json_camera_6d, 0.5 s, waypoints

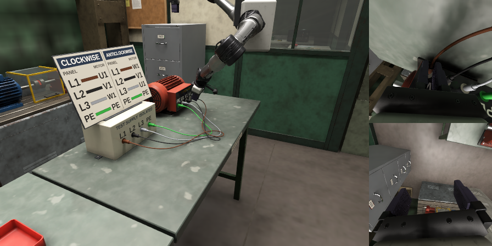R -68 -847 1741, 0 91 41, -12 41 -90, 94. L 66 -158 1419, -24 65 72, -44 60 -68, 13. Camera 1374, 0 -91 -41
{"right": {"position": [-0.068, -0.847, 1.741], "rotation": [0.993, 0.046, -0.113, -0.122, 0.410, -0.904], "gripper": 0.094}, "left": {"position": [0.066, -0.158, 1.419], "rotation": [0.869, 0.474, -0.143, -0.436, 0.595, -0.675], "gripper": 0.013}}

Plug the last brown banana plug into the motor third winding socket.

{"right": {"position": [-0.068, -0.847, 1.741], "rotation": [0.992, 0.047, -0.114, -0.123, 0.410, -0.904], "gripper": 0.094}, "left": {"position": [0.059, -0.160, 1.423], "rotation": [0.868, 0.475, -0.142, -0.436, 0.594, -0.675], "gripper": 0.000}}
